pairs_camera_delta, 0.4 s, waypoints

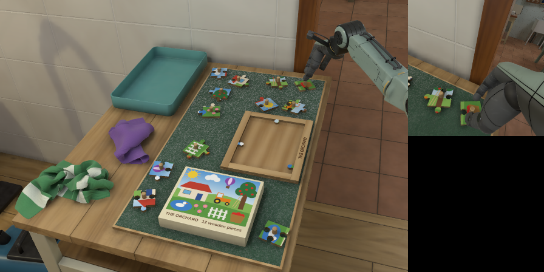R 354 -218 1484, -34 68 65, 25 -61 76, 16, tips 19 31 149, 20 81 150, 8 53 90, -13 48 80. Camera 1674, -6 -78 -62

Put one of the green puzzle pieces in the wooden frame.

position x=+4 y=+8 z=+21 rotation rx=+0.5 ry=+4.1 rz=+2.8 grip=-1 thumb thumb_x=+0 thumb_y=+0 thumb_z=+0 index index_x=+0 index_y=+0 index_z=-1 middle middle_x=+0 middle_y=+0 middle_z=-1 ring ring_x=+0 ring_y=+0 ring_z=+0
